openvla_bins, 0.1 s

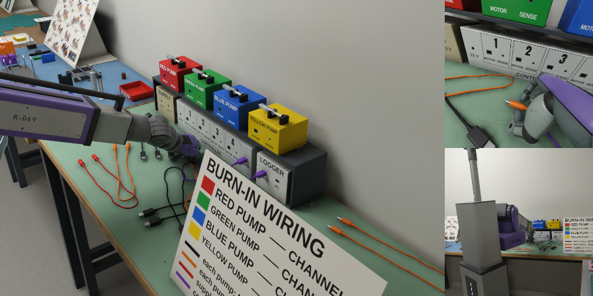R -127 26 1394, -22 56 80, 87 -26 42, 6, tips 17 30 104, 17 68 105, 7 35 83, -9 30 75, -18 32 66. Base. Camera 1530, -1 -86 -51

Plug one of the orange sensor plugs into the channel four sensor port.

128 128 128 128 128 128 21 129 128 128 128 128 128 127 128 130 128 128 128 128 128 128 128 128 128
